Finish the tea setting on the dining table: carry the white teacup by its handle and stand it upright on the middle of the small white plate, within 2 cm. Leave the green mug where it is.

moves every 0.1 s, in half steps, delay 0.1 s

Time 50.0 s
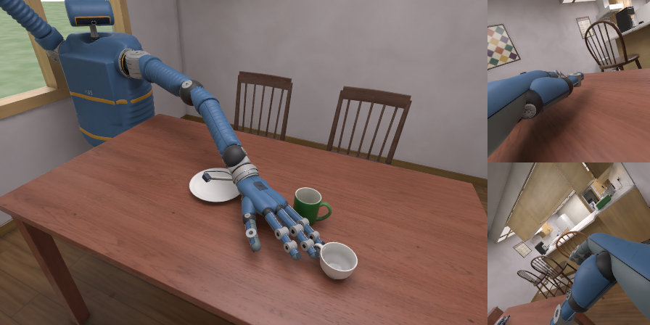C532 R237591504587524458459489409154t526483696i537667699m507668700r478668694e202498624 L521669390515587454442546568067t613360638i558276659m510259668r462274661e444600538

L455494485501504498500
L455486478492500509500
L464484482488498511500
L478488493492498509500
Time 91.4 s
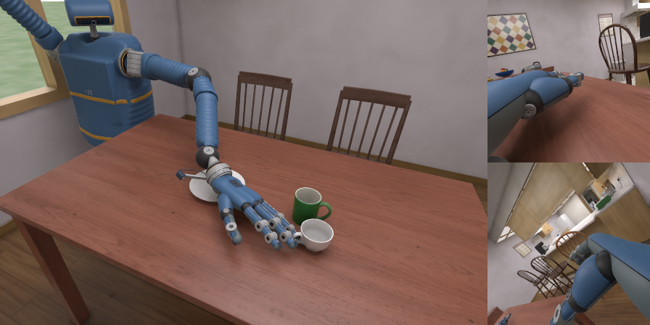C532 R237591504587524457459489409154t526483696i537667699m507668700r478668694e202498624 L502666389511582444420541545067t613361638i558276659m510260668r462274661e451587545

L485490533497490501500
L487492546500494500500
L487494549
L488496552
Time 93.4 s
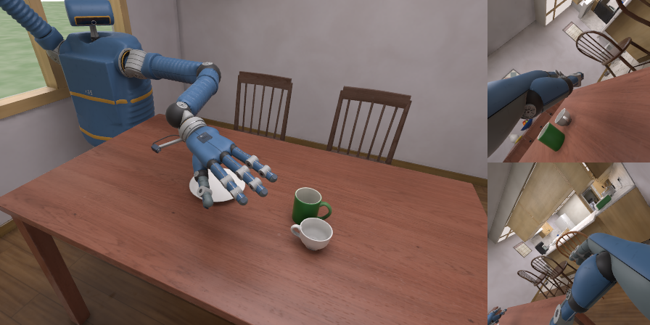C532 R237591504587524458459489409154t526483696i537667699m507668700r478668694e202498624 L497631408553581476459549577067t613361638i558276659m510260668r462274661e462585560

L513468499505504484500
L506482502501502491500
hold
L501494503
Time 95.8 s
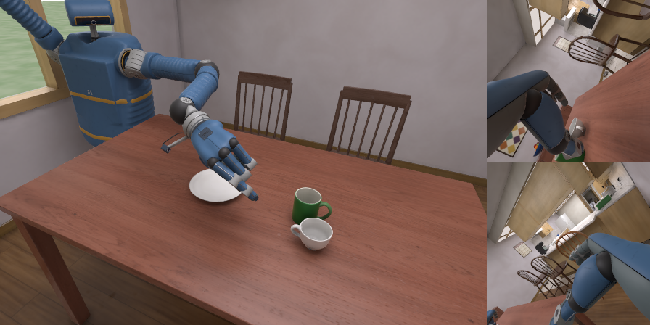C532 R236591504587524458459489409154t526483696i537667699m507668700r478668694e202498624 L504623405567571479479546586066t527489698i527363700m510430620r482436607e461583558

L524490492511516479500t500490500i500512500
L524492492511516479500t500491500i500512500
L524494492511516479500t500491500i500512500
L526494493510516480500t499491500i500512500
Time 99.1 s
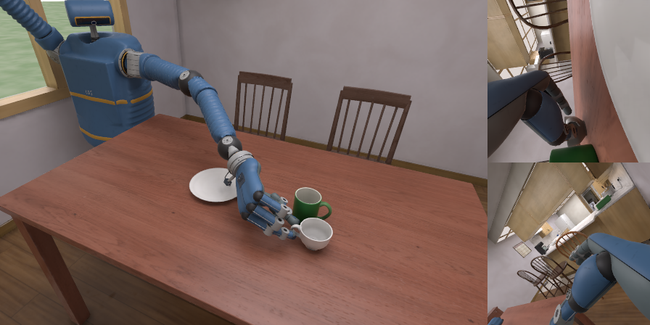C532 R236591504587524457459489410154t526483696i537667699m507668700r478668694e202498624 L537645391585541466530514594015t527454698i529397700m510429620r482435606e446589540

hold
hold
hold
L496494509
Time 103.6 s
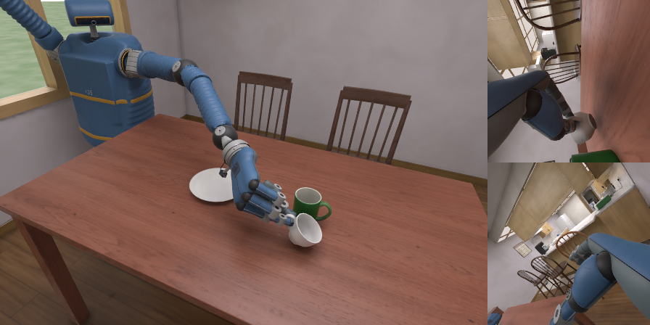C532 R236591504587524458459489409154t526483696i537667699m507668700r478668694e202498624 L533634389585541466530515594000t526442697i531418699m511430607r482433595e442577538

hold
Lt503477492i504521491m500499498r500499499e471506474
L496492507
Lt503476491i504523490m500500498r500500499e470508476
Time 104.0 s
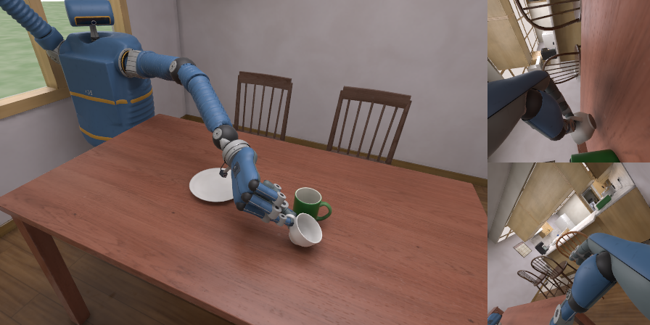C532 R237591504587524458459489409154t526483696i537667699m507668700r478668694e202498624 L532634389585541466531515594000t526441697i531418699m511429605r482432594e440575536

hold
Lt504474491i505524490r500500498e475512476
hold
Lt504473490i505525489m500500499e474514478
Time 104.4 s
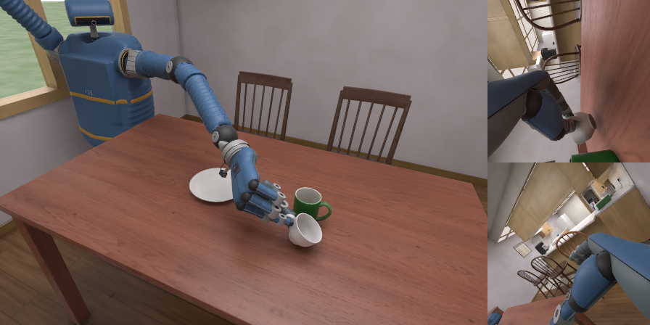C532 R237591504587524458459489409154t526483696i537667699m507668700r478668694e202498624 L532634389585541466531515594000t526441697i531419699m511429604r482432592e438574534

Lt504471489i505526488r500499499
Le473516475
Lt504470488i505527487m500499498
Le473518475
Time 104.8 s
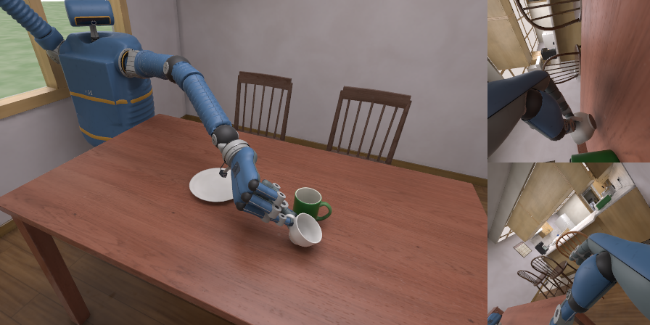C532 R237591504587524458459489409154t526483696i537667699m507668700r478668694e202498624 L532634389584541466531515594000t526442697i531419699m511429603r481431591e436573533

hold
Le473518480
Le473520480
Le474522478
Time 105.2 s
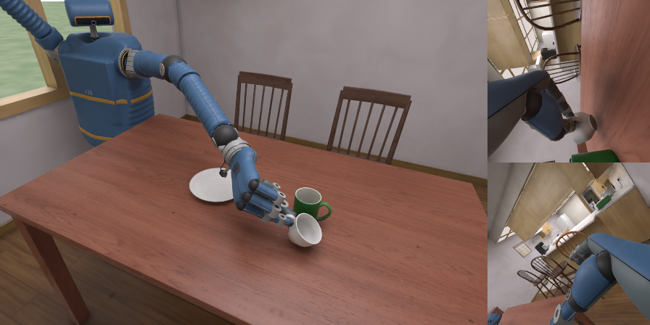C532 R236591504587524457459489409154t526483696i537667699m507668700r478668694e202498624 L533634389584541466531515594000t526441697i533419699m511428601r482431591e432572530

L483490508
L468486513e451480473
L448476521e433446471
L432466535501500498500e419420474
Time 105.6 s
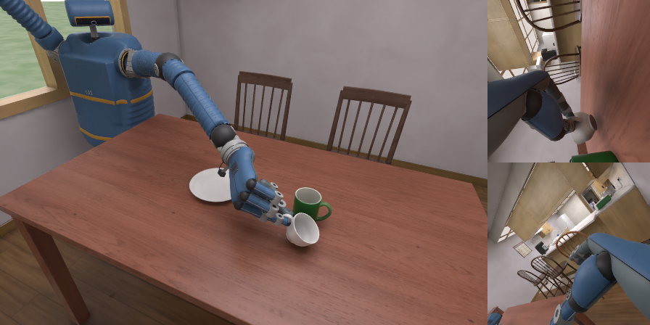C532 R237591504587524458459489409154t526483696i537667699m507668700r478668694e202498624 L529633390584541465532515594000t526441697i533419699m511428601r482431591e425566527

L421460551501500498500t506470489r500500499e415402483
L412460569501502498500e417392496
L411462585503504499500e422390509
L412468595504506498500e430394519
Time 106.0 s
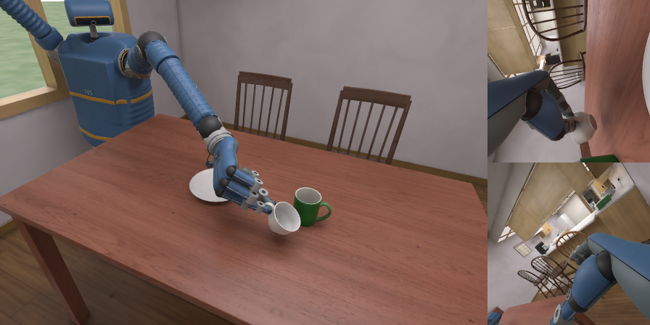C532 R236591504587524458459489409154t526483696i537667699m507668700r478668694e202498624 L516628397583540462534516592000t526441697i533419699m511428601r482431590e416551526

L413472601504506498500e439404525
L415480605504506498500e445412529
L419484607504508501500e450422532
L422490609504508501500e455430533
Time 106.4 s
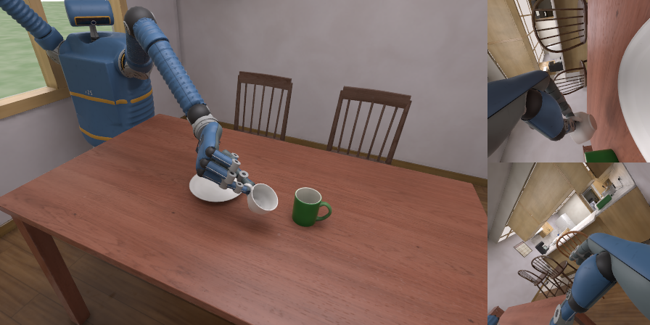C532 R237591504587524458459489409154t526483696i537667699m507668700r478668694e202498624 L502625413582538457540516590000t526441697i533419699m511428601r482431590e406533532

L424494613504508501500
L424500613503508499500
L425504611503508499500
L427508608503508499500
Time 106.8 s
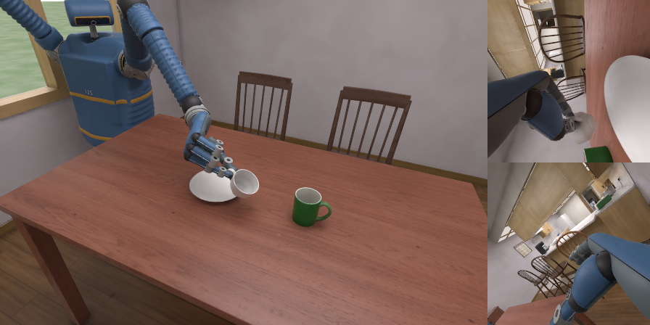C532 R236591504587524458459489409154t526483696i537667699m507668700r478668694e202498624 L489624430579539452546516587000t526441697i533419699m511428601r482431590e399520539

L434512598503506499500
L440514585
L449516567e484488506
L457514551e487494501
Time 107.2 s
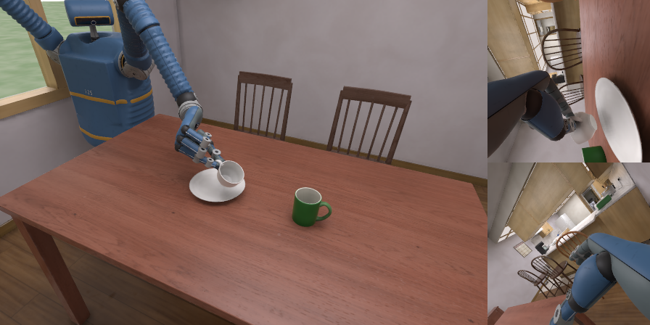C532 R236591504587524458459489409154t526483696i537667699m507668700r478668694e202498624 L479626445577538449549515586000t526441697i533419699m511428601r482431590e395514543

L470512535e491498499
L481506521e492504495
Le495506492
hold
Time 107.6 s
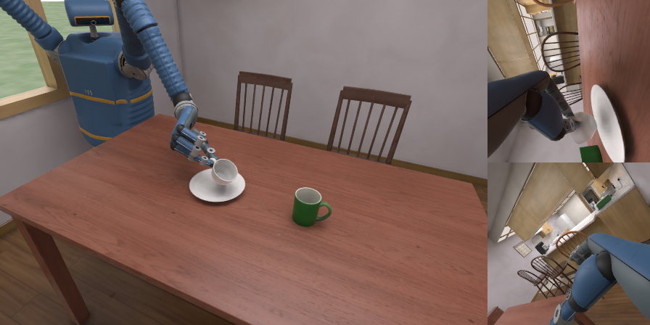C532 R236591504587524458459489409154t526483696i537667699m507668700r478668694e203498624 L474629451577539449549515586000t526441697i533419699m511428601r482431590e393512544

Lt507470489
hold
hold
hold
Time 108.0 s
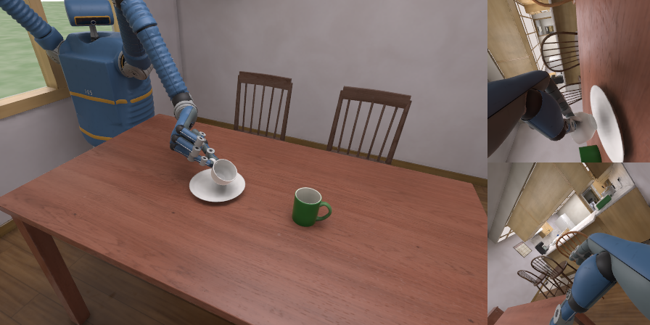C532 R236591504587524458459489409154t526483696i537667699m507668700r478668694e203498624 L474629451577539450549515586000t527441697i533419699m511428601r482431590e393512544

hold
L497496501
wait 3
L499506502
L502518501
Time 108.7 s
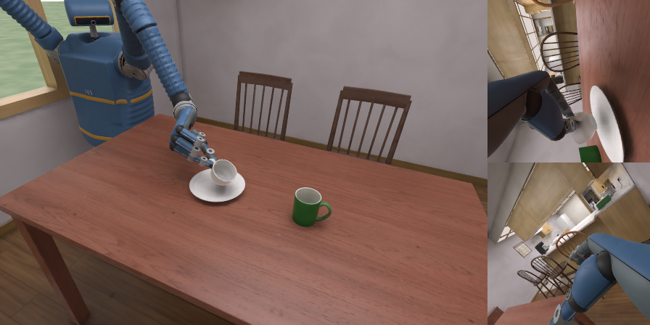C532 R236591504587524458459489409154t526483696i537667699m507668700r478668694e203498624 L474629451577539450549515586000t527441697i533419699m511428601r482431590e393512544

L502530501
L499534502498502499500
L493530507
L485524512
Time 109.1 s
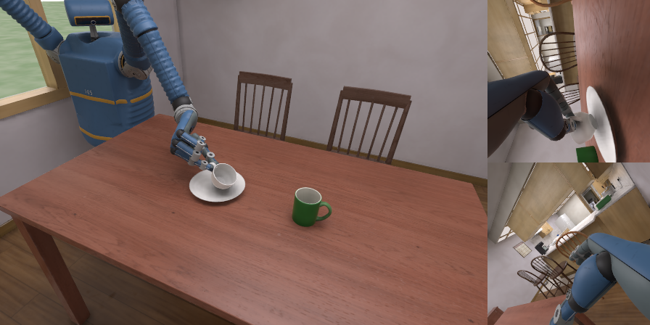C532 R236591504587524458459489409154t526483696i537667699m507668700r478668694e203498624 L474634450577539450549514586000t527441697i533419699m511428601r482431590e395515541

L480518516
L479520517
L480522516
L483524515
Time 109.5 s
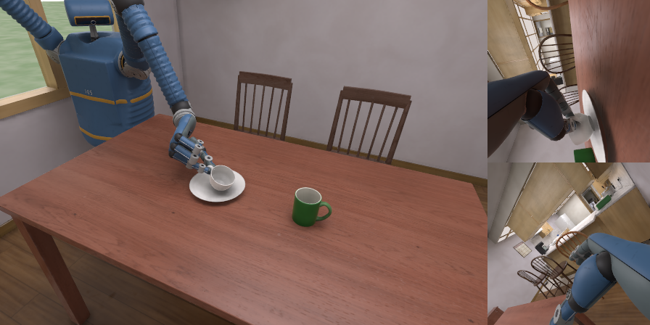C532 R236591504587524458459489409154t526483696i537667699m507668700r478668694e203498624 L471637452577538449550515585000t527441697i532419699m511428601r482431590e395518539

L483526515
L486526515t508470489
L488524511
L492520509
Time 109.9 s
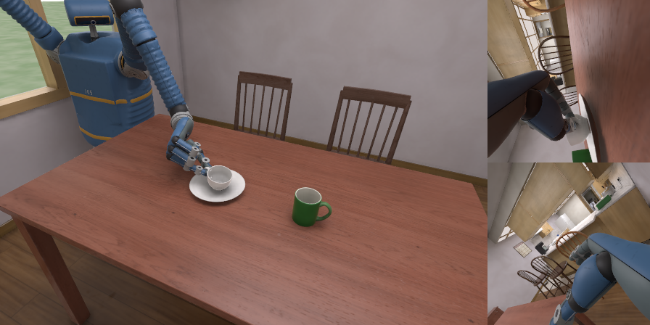C532 R236591504587524458459489409154t526483696i537667699m507668700r478668694e203498624 L468641454577537448550515585000t526441697i532419699m511428601r482431590e394520536

hold
hold
hold
hold
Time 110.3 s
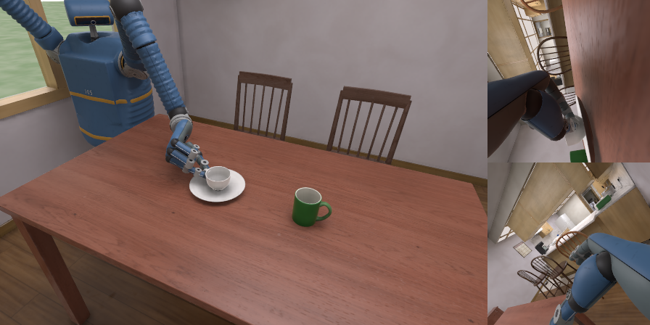C532 R237591504587524458459489409154t526483696i537667699m507668700r478668694e203498624 L468643454577537449550515585000t527442697i532419699m511428601r482431590e395521536

L501500503t506476492i502520491
Lt502492498i501507498
Lt500501500i501499500
Lt501502500i501498500
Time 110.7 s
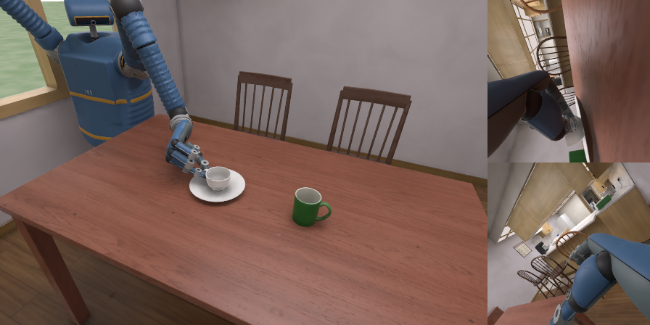C532 R236591504587524458459489409154t526483696i537667699m507668700r478668694e203498624 L468644455577538449550515586000t527442697i531419699m511428601r482431590e395521536

Lt500503500i500497500
Lt500503500i500496500
Lt500512500i498481501m500502508r500503507
Lt500517500i495469500m500500508r500502508
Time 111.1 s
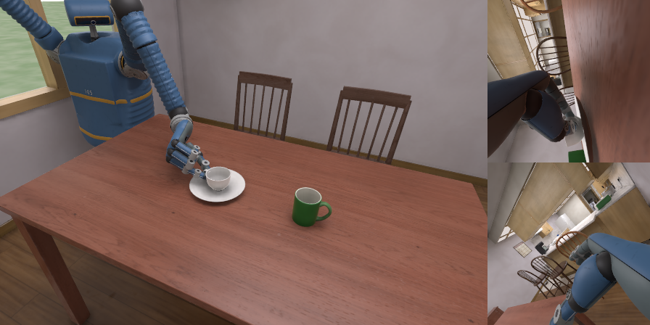C532 R236591504587524458459489409154t526483696i537667699m507668700r478668694e203498624 L468644455577538449550515586000t527446698i532415699m511428601r482431590e395521536

L499496502t500512500i496479500m500501512r500502509
Lt500505500i498492500m500501508r500501509
Lm500502506r500502507
Li500502500m500500504r500501505
